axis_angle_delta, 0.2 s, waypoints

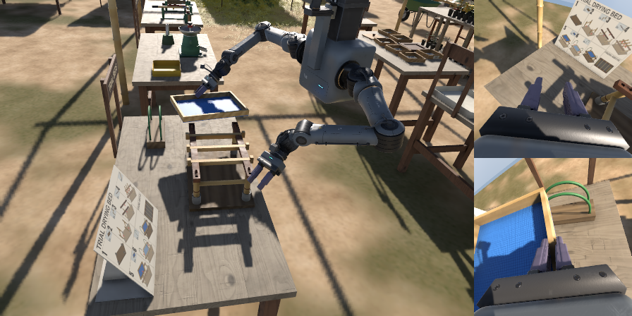R 531 -450 255, 76 8 -65, -4 -98 -17, 15. L 564 390 272, 76 27 -59, 34 -94 0, 42. Base. Camera 1061 1250 1079, -35 -74 -58, -92 39 6

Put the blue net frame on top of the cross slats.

right position: 3.0 4.4 0.5; rotation: 0.19 -0.17 0.97 7.3; gripper: 0.0
left position: 0.0 0.0 0.0
base: 0.0 0.0 0.0
